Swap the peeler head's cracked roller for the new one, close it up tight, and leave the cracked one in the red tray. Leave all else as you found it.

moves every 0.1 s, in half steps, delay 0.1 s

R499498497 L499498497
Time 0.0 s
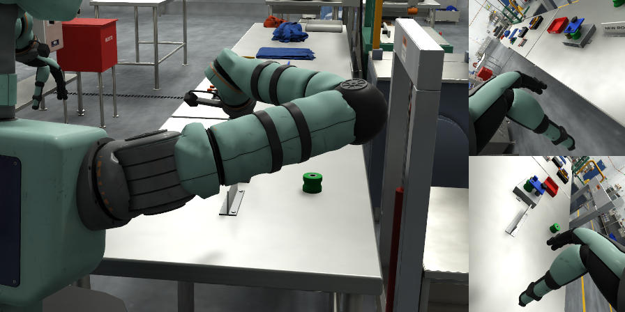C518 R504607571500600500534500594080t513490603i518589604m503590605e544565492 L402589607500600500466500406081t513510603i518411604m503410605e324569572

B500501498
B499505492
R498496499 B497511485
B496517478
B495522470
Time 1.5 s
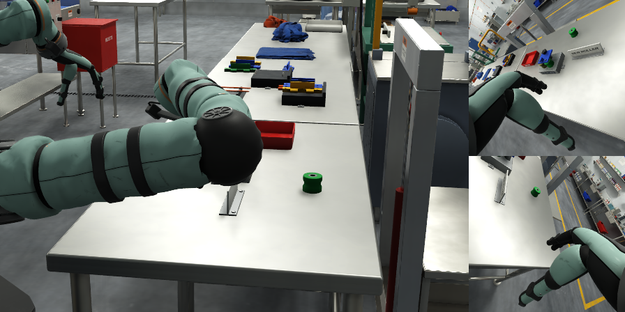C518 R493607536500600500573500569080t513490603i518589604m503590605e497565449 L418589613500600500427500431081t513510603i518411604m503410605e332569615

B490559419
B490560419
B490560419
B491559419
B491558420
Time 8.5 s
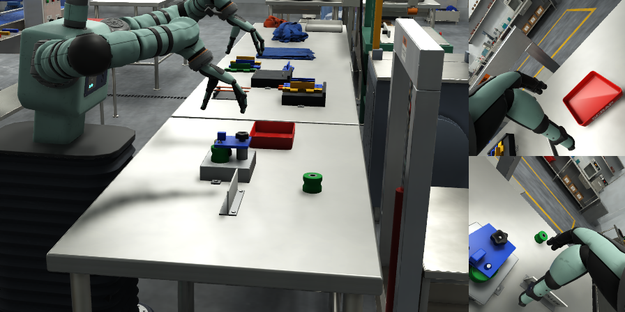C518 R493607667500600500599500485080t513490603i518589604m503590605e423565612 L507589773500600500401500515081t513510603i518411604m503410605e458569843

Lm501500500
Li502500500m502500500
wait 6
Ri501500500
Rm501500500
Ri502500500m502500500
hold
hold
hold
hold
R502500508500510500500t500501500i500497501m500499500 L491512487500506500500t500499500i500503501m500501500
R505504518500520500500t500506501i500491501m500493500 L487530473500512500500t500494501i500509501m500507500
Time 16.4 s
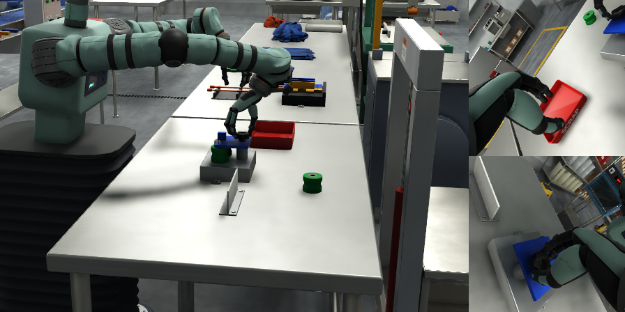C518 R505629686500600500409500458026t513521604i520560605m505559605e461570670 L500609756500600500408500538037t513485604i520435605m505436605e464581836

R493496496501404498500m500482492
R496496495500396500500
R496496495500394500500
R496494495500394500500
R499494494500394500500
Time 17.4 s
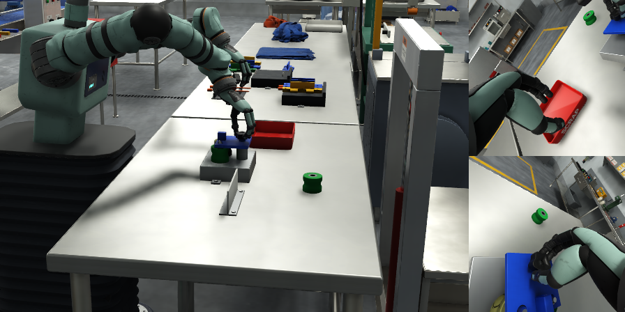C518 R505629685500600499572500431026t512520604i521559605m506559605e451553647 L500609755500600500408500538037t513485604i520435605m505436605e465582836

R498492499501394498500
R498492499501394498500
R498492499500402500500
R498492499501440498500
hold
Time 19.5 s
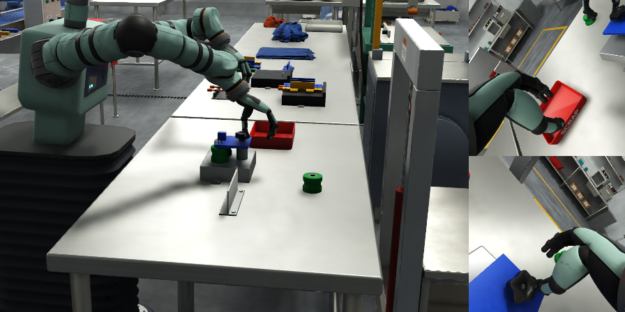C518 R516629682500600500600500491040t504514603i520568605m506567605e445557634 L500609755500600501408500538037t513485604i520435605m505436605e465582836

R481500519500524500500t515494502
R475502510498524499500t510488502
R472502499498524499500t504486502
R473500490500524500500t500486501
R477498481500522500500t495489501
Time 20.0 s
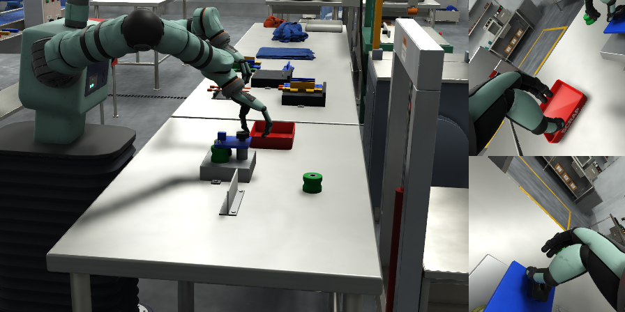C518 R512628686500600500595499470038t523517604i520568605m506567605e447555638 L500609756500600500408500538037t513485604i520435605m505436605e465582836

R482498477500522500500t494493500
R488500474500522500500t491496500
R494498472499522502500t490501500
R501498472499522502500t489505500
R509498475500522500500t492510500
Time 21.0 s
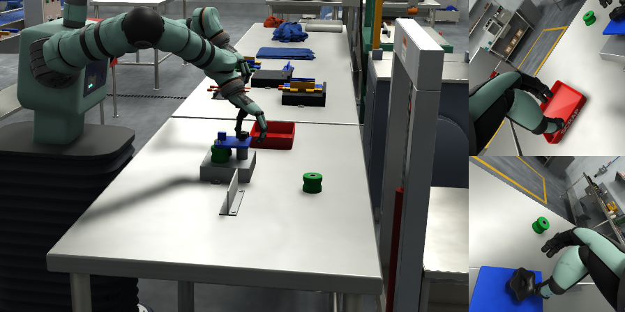C518 R511628677500600500575501433045t501509603i520568605m506567605e448554641 L500609755500600500408500538037t513485604i520435605m505436605e465582836

R500496522500524500500t513503501
R492498523500524500500t512496502
R483500520498522499500t509490502
R475500513498522499500t505486503
R471500505500522500500t500482503
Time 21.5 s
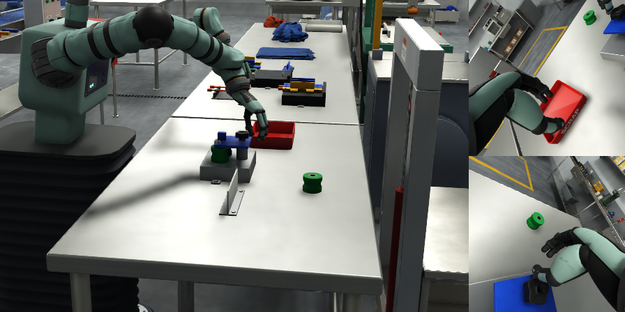C518 R512628681500600500559500419028t519527602i520568605m506567605e452554649 L500609755500600500408500538037t513485604i520435605m505436605e465582836

R468500498500522500500t496480503
R468500491500522500500t493480501
R470500483499522502500t489485500
R477500476499522502500t487493500
R487500473500522500500t487501500
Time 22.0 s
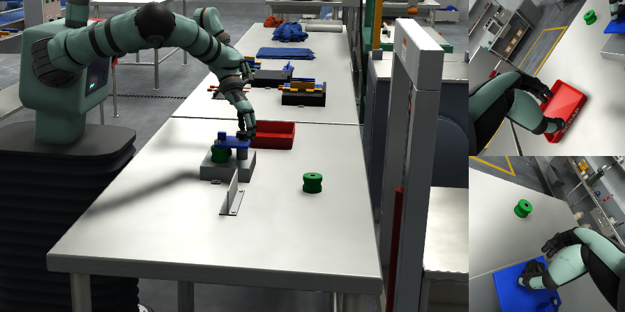C518 R506628681500600500540500408053t525502604i520568605m506567605e452552650 L500609756500600500408500538037t513485604i520435605m505436605e464581836

R497500472500522500500t488507500
R504500474500522500500t489512500
R511500479500522500500t496514500
R516498489500522500500t502514500
R517498496500524500500t508514501
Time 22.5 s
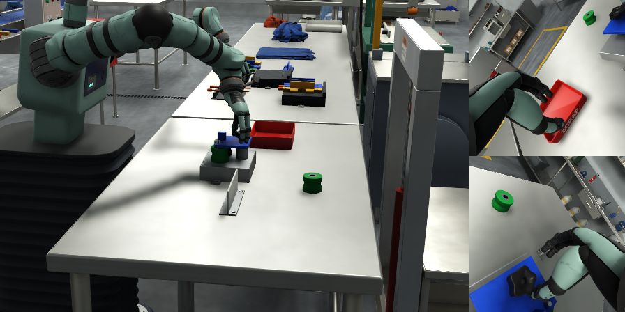C518 R505628675500600500521500402052t501502603i520568605m506567605e452553650 L500609755500600500408500538037t513485604i520435605m505436605e465582836

R515498507500524500500t512510501
R511500516500524500500t515504502
R505500522498522499500t513497502
R496500526498522499500t513490503
R487502525500522500500t510484503
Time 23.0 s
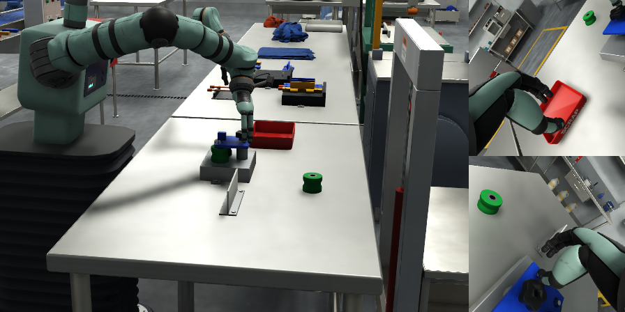C518 R508628676500600500499500400027t510528602i520568605m506567605e455555656 L500609755500600500408500538037t513485604i520435605m505436605e465582836

R478502524500522500500t505479503
R471502519499522502500t498477503
R468500513499522502500t492476502
R466500502499522502500t488482501
R467498493500522500500t486491500
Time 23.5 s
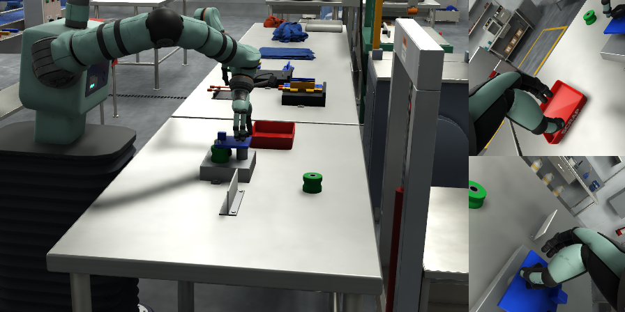C518 R504628681501600500478500403047t529508604i520568605m506567605e456556660 L500609755500600500408500538037t513485604i520435605m505436605e465582836

R475498484500522500500t487501500
R482500477502522501500t488507500
R490500475502522501500t490513500
R500498474500522500500t497516500
R510498478500524500500t504515500
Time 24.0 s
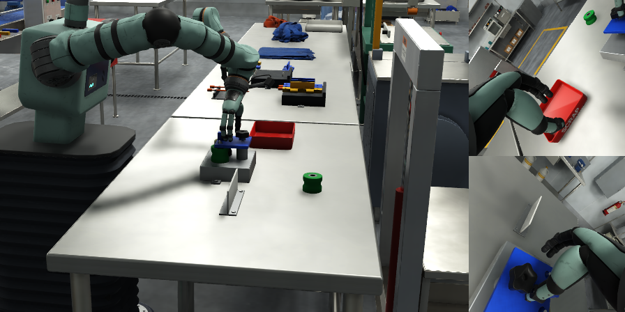C518 R499628678500600500459500409056t505498603i520568605m506567605e455556656 L500609756500600500408500538037t513485604i520435605m505436605e465582836

R514500485500524500500t510513501
R518500497500524500500t513509501
R519500507500524500500t514503502
R516500515500524500500t514495502
R509502523500522500500t513488503
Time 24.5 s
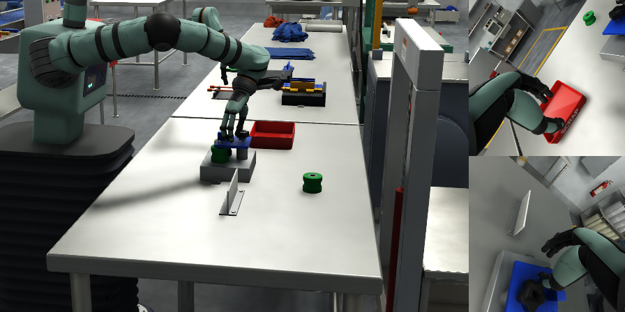C518 R502627676500600500440500420029t507525601i520568605m506567605e457559659 L500609755500600500408500538037t513485604i520435605m505436605e465582836

R499502528500522500500t509483503
R491502530500522500500t503480503
R482500529500522500500t499480502
R481498526499520502500t495483501
R500498522499512502500t491490501
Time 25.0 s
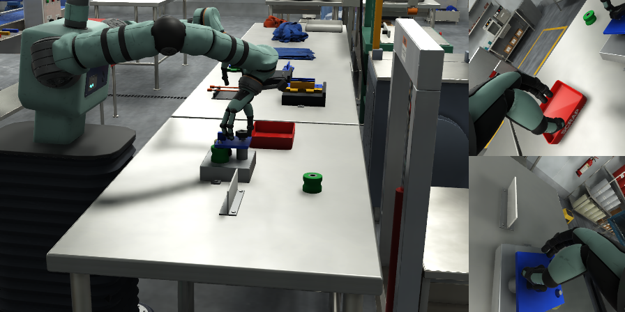C518 R502628681501600500424501435043t528511604i520568605m506567605e459562664 L500609755500600500408500538037t513485604i520435605m505436605e465582836

R521496518500510500500t490497501
R520496510501534498500t489504501
R506498502501562498500t492508500
R499500497500576500500t495509500
R497498498502572501500
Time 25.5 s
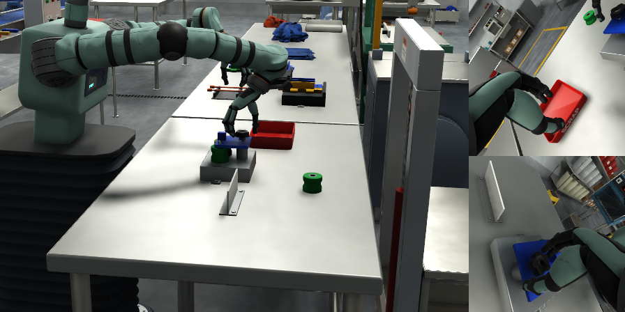C518 R505627686500600499408500461049t514505605i520568605m506567605e461567671 L500609756500600500408500538037t513485604i520435605m505436605e465582836

R494498498502544501500
hold
R494496498499502497500
hold
R496498500500500500500
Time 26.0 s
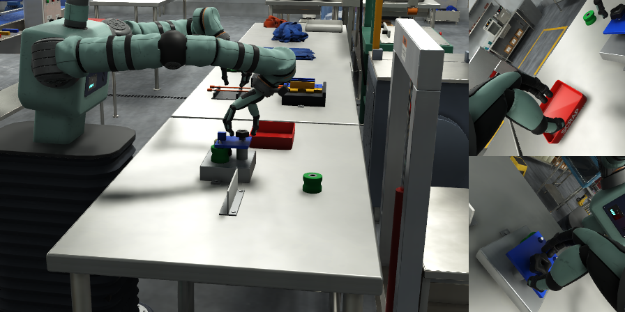C518 R506627685500600500400500495043t513511605i520568605m506567605e461571668 L500609755500600500408500538037t513485604i520435605m505436605e465582836

hold
hold
hold
hold
R492498497
R490498496
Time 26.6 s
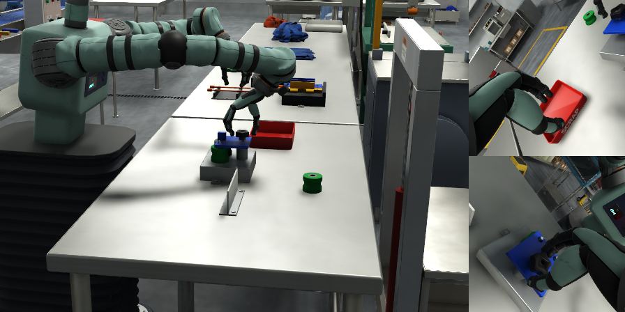C518 R506627686500600500400500495043t513511605i520568605m506567605e461571669 L500609755500600500408500538037t513485604i520435605m505436605e465582836

hold
hold
hold
R493498500500472500500t500504500i500495501m499495501
R493498500500448500500
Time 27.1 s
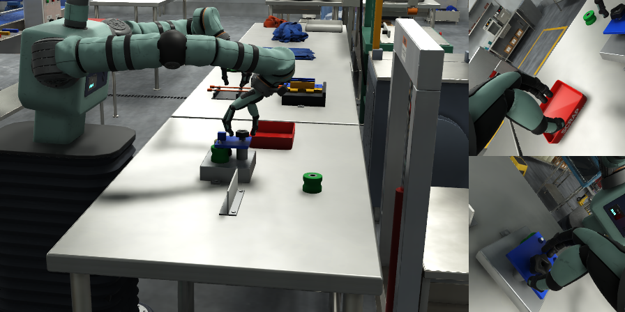C518 R505628685500600500400500495043t513511605i520568605m506567605e461570668 L500609755500600500408500538037t513485604i520435605m505436605e465582836

R494496498500462500500t500504500i500495500m500495500e499496509
R496496500500486500500t500504500i500494500m500494500
Rt500504500i500494500m500494500
R495498497500498500500t500499500i500495500m500495500
Ri500499500m500494500
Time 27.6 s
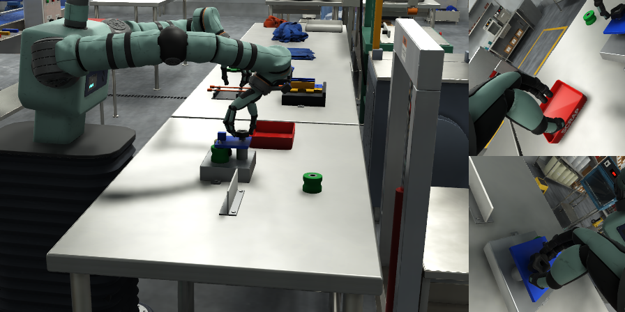C518 R505628685500600500405500470031t513516605i520560606m505559606e461569670 L500609756500600500408500538037t513485604i520435605m505436605e465582836

R495498497500492500500t500509499i500495499m500497499
R497498498500456500500t501518496i499491498m500493497
R497498498500420500500t502521495i499490497m500492496
R495496497500404500500t501516497i499492498m500493497
R494496498500402500500t501517496i499491497m500492497
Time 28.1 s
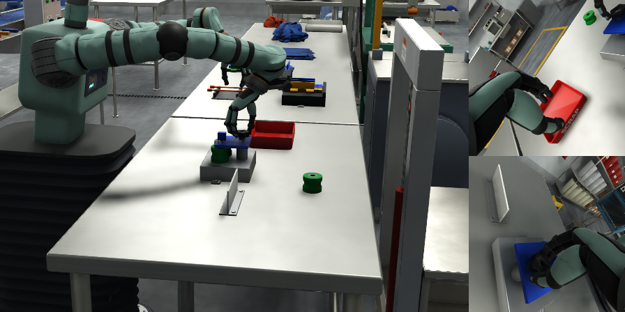C518 R505628685500600500420500440027t513517605i520558606m505557605e460565670 L500609756500600500408500538037t513485604i520435605m505436605e465582836

R495496497501402498500t501519495i499490497
R497494498500402500500t500522494i498489497m499491496
R496494500500402500500e485476457
R494494498500402500500t500521494
R494496498500402500500
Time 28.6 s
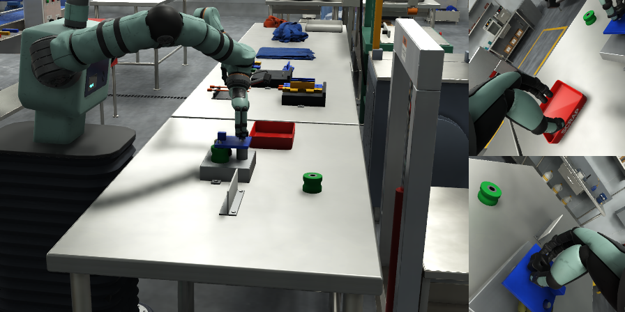C518 R505627685500600499503499400027t513518604i520558605m505557605e456554660 L500609755500600500408500538037t513485604i520435605m505436605e465582836

R494496498500404500500
R494496498502402501500
R494496498502402501500t500519495i499487496
R494496498500404500500
R496496500500404500500
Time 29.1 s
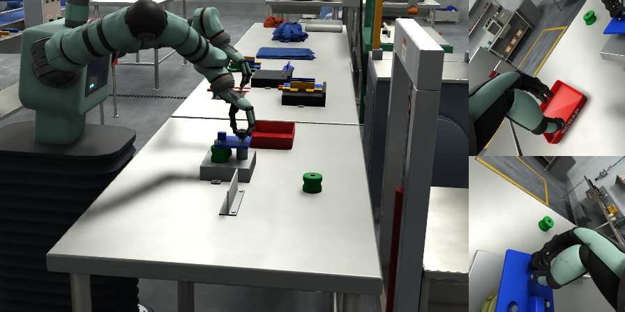C518 R505627685500600500583499444027t514519604i520560606m504558605e447550642 L500609755500600500408500538037t513485604i520435605m505436605e465582836

R496496500502402501500
R494496498502408501500t500517495i498485496m500488496
R496496500502444501500
R496496500
hold
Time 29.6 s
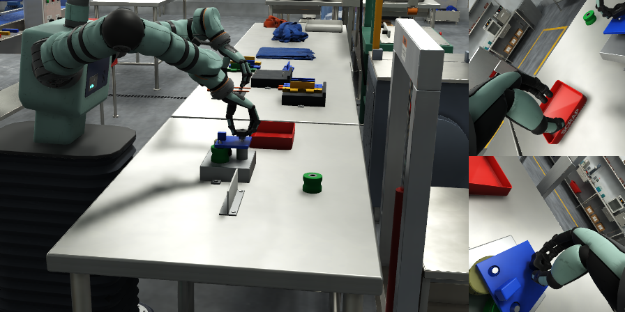C518 R505627685501600499598499522027t512520604i521560605m504559605e437554627 L500609755500600500408500538037t513485604i520435605m505436605e465582836

hold
R494490498502506501500
R494484498502510501500 Li500501500
R494476498500516500500
R494468498499522502500
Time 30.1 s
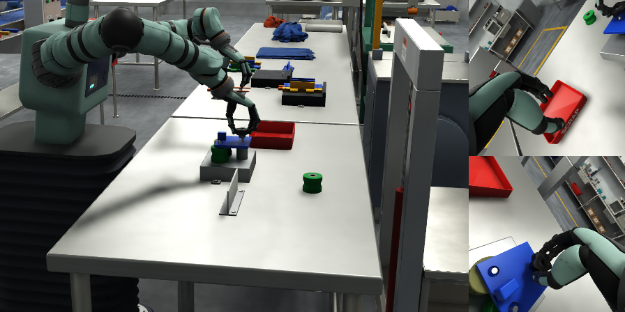C518 R505626685501600500598499520027t511520604i521560605m504559605e437553627 L500609755500600500408500538037t513485604i520435605m505436605e465581836

R493464493501526503500 Lt500499500
R491468485500526500500t504520495i498488497
R480482457500530500500
R466496426500532500500 L499498494
R456502413500532500500 L494500475500498500500
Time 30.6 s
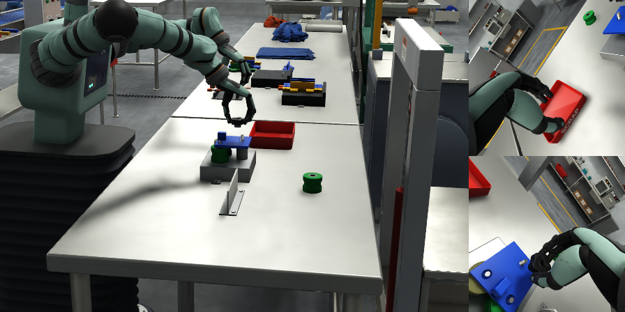C518 R502619680500600500600500497027t512518604i520558605m505556605e434549626 L500609756500600500408500538036t513485604i520436605m505436605e465582836

R451504409500532500500m501491497 L491502451500494500500
R452504408500532500500 L488504426500492500500e542504427
R455504407499534502500 L487508409500490500500e546504406
R455506407499534502500 L487510402500490500500
R454506409499532502500 L487510402500490500500
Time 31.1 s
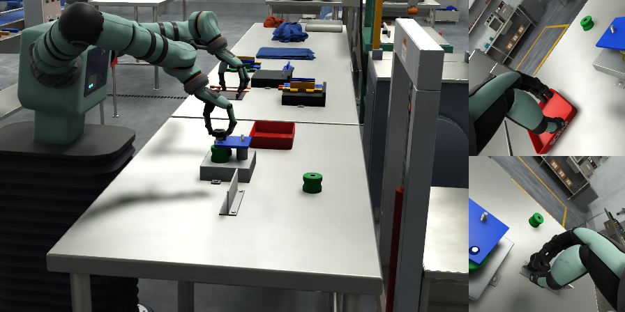C518 R490620656501600500594499467027t513517604i520558605m506557605e417550614 L498611740500600500406499533036t513485604i520436605m505436605e473582821

R453512413499532502500 L484508402498488499500
R456524417500530500500 L484508402498488499500
R466548438500522500500 L486508403498490499500e508500391
R478572460499514502500 L486510403498490499500e499504393
R490586482497508501500 L487514404498488499500e491504395
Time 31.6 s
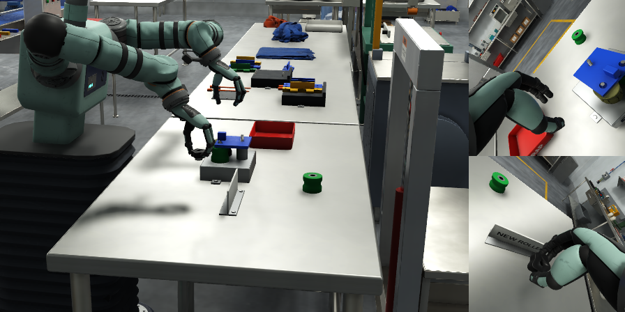C518 R478628633501600501582500442027t513517604i520558605m506557605e402555606 L495614712500600501403499523036t513485604i520436605m505436605e479578792

R495586497 L488518407498488499500
R498568503 L488536421498492499500
R498548503 L489550439498494499500
R498530503 L493550467
R498516503 L496542491
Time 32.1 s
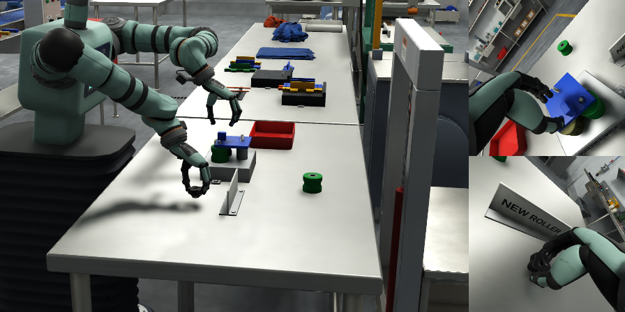C518 R477649630500600500580500440027t513517604i520558605m506557605e410562607 L492623688500600501401500513036t513485604i520436605m505436605e475581766

R498506503 L499522502
L500506504
hold
hold
hold
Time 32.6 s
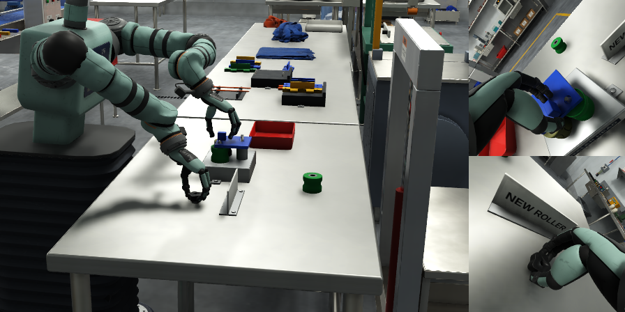C518 R477651630500600500580499440027t513517604i520558605m506557605e411563607 L492630686500600501401500513036t513485604i520436605m505436605e474586765

hold
L500496504
hold
L500496504
hold
hold
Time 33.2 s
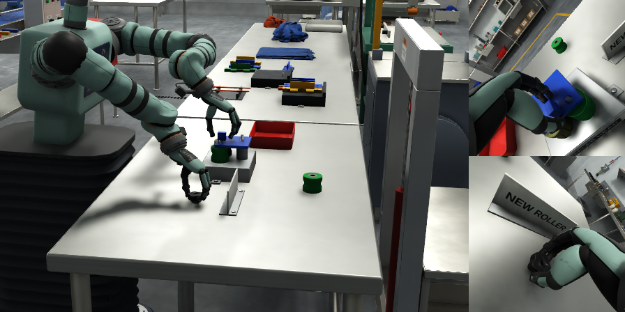C518 R477651630500600500580499440027t513517604i520558605m506557605e411563607 L492629687500600500401500513036t513485604i520436605m505436605e474586765

hold
L499498502t500495500i500504500m500504500
L499500502
Li500504500m500504500
Lt500496500i500504500m500504500
Li500504500m500504500
Lt500496500i500504500m500504500
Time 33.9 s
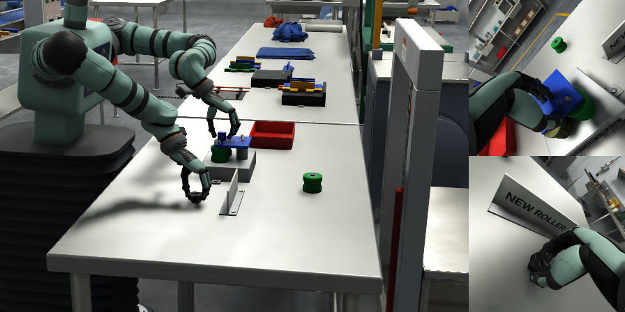C518 R477651630500600500580500440027t513517604i520558605m506557605e411563607 L492630687500600501401500513027t513480604i520441605m505440605e474586765

Lt500496500i500504500m500504500
Lt500496500i500504500m500504500
Lt500501500i500502500m500504500
Lt500497499i500501500m500501500
L499494502t500492498i500502499m500502499
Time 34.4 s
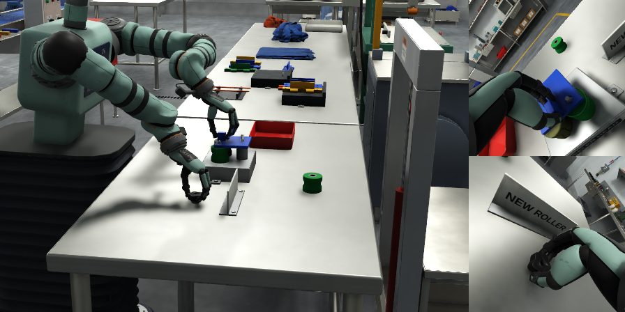C518 R477651630500600500580500440027t513517604i520558605m506557605e411563607 L492630687500600500401500513020t513478605i520445605m505446605e474586765

L499488502t501487497i499504499m500503499
L498480503t501489497m500504498
L498472503i499506499m500505498
L499466502i499507498m500506497
L497460505
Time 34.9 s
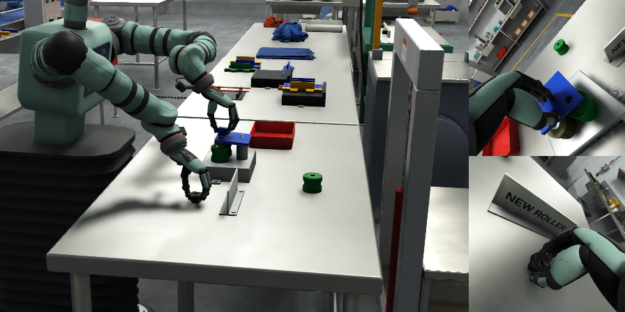C518 R477651630500600500580500440027t513517604i520558605m506556605e411563607 L492626687500600500401500513017t513474604i520447605m506444606e474584765

L493458526i500504499m499507497
L488460552
L482476581
L477494599
L474502607e513498596
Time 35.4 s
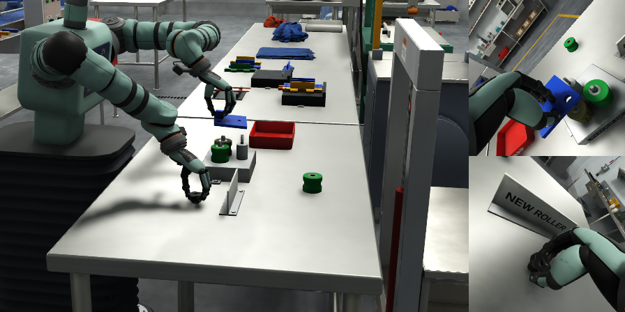C518 R477651630500600500580500440027t513517604i520558605m506556605e411563607 L489618700500600500401500513015t514474604i520448605m505445605e477577775

L475502610e506500599
L473502609e500498597
L473504609
L475506610
L477514604
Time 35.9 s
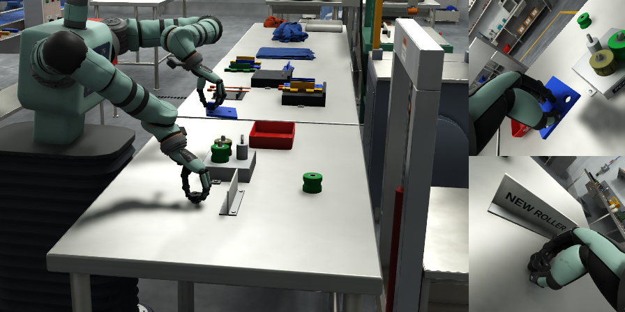C518 R477651630500600500580500440027t513517604i520558605m506556605e411563607 L482619729500600500401501513015t514474604i520448605m504445605e478576803

L481544578t499492499i499503499m501507498
L489576547e485568545
L493594522e489588521
L496596507t499491497i499504499m500508497
Rm499492497 L496578502
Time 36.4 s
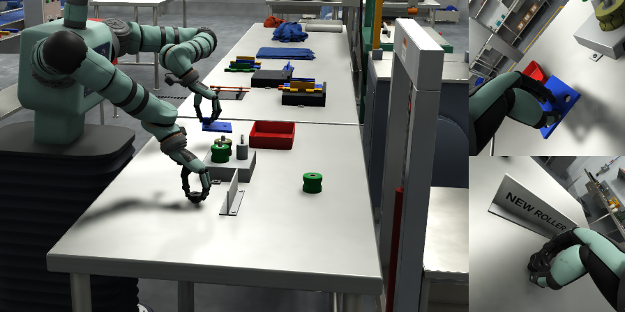C518 R477651630500600500580500440027t513517604i520558605m506556605e411563607 L479637744500600500401500513015t514474605i520448605m505445605e473588820

L497556501
L497536501
L499522502
L499508502
hold
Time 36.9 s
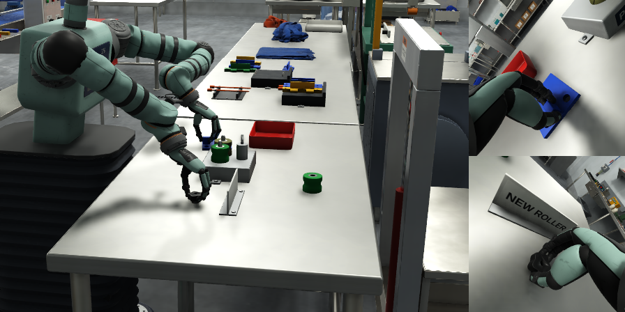C518 R477651630500600500580500440027t513517604i520558605m505556605e411563607 L479650744500600500401500513015t513475604i520450605m505446605e471600820

hold
Lt500494499i500501500m500503499
Lt500499500i500500501m500501500
Lt500501500i500499500m500499500
L498494499t500501500i500498500m500498500
L499472497t500502500i500497500m500498500
L502446489500498500500t500503500i500496500m500497500
L508428469500496500500t500508500i500490500m500492500
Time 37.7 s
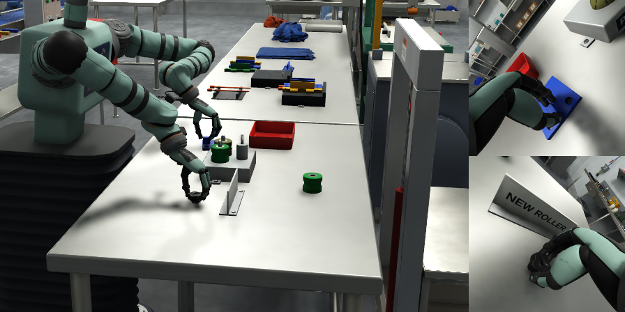C518 R477651630500600500580500440027t513517604i520558605m505556605e411563607 L479646744500600500401500513020t513478605i520447605m505444605e471598820

L514418445500496500500t500513500i500485500m500487500
L518424426500494500500t500517500i500481500m500483500
L520434416500494500500m500488500
L521440411500494500500
L523440412498494499500
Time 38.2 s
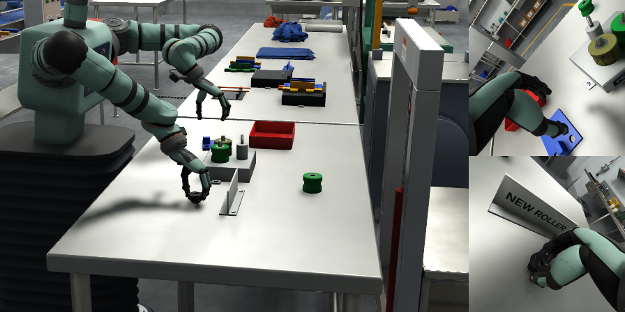C518 R477651630500600500580500440027t513517604i520558605m505556605e411563607 L484627725500600501400499508056t513495605i520427605m505426605e478583802

L523440412498492499500t500501500e499468412
L523444412498492499500e493476410
Re505496503 L523454408498494499500e486482410
L523472412498494499500e482498410
L516526441
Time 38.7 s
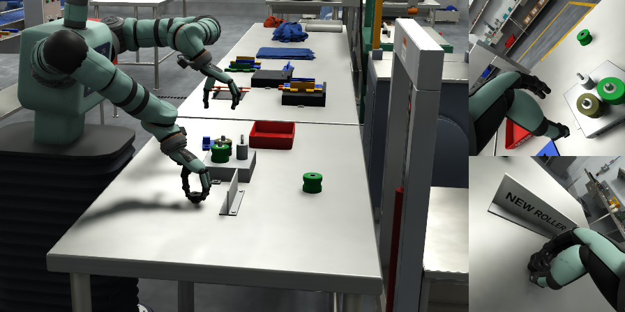C518 R477651630500600500580500440027t513517604i520558605m505556605e411563607 L491613700499600501400499501059t513497605i520425605m505425605e477573777

L508578472498498496500
L504600493
L501598503498500499500
L498578503
L496554502
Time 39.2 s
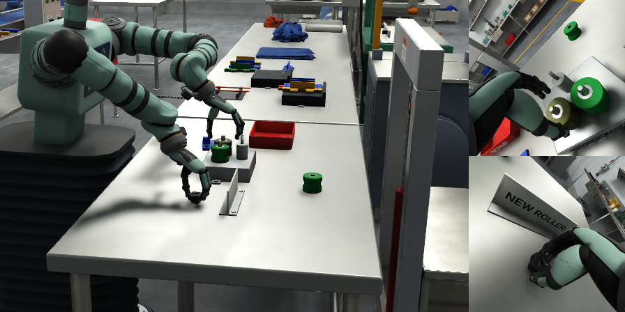C518 R477651630500600500580500440027t513517604i520558605m505556605e411563607 L493634693500600501400500499059t513497605i520425605m505425605e475586768

L498526503
hold
hold
hold
Lt500496500i500506500m500505500
Rt501521494i498488496m500493498
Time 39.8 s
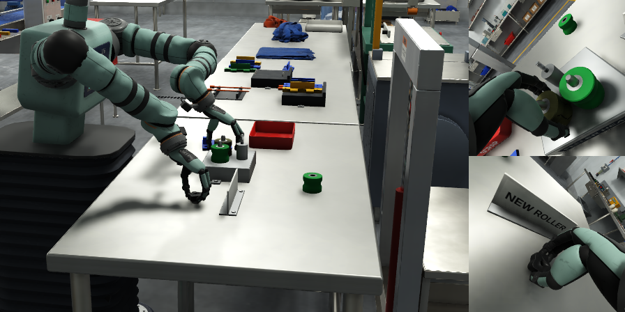C518 R477651630500600500580500440027t513517604i520558605m505556605e411563607 L493640693500600500400500499059t513497605i520426605m505425605e475591768

Li500506500m500505500
Lt500496500i500506500m500505500
Lt500496500i500505500m500505500
Li500505500m500505500
L499498502t500496500i500499500m500505500
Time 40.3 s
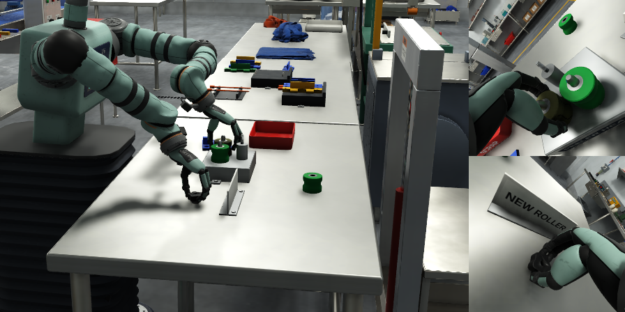C518 R477651630500600500580500440027t513518604i520558605m505557605e411563607 L493640694500600500400500499045t513491605i520434605m505433605e475591768

Lt500501500i500499500m500505500
Lt500496500i500502500m500502500
Lt501485498i499508499m500506498
Lt501476495i499512498m500510496
Lt501475495i499512498m500511496
L498494503t501474494i499513497m500513496
L498488503i499514498
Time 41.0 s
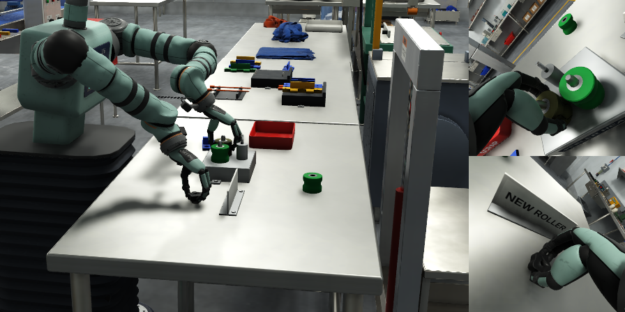C518 R477651630500600500580500440027t513518604i520558605m505557605e411563607 L493640693500600500400500499040t513488604i520436605m505435605e475591768

L499472502
L499452502
L499434502
L500422504
L511426524
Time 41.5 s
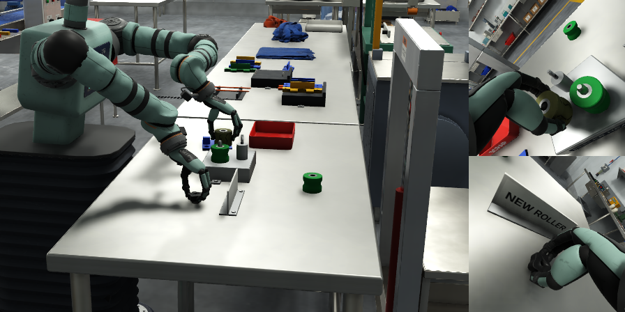C518 R477651630500600500580500440027t513518604i520558605m505557605e411563607 L493631694500600500400500499040t513489605i521437606m506436605e475585768

L525436547
L537462569500498500500e514494564
L547488582t503475494
L550500589
L549500591500498500500
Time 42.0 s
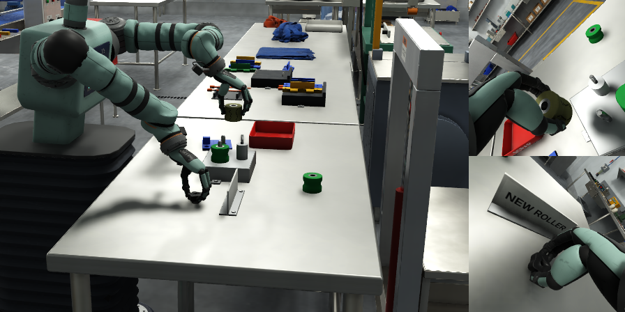C518 R477651630500600500580500440027t513518604i520558605m505557605e412562607 L501618707500600500400500498040t512488605i521437606m506436605e478579782

L548500588
L548500588502498501500
L550500589
L550502589500498500500
L548506588e485526561
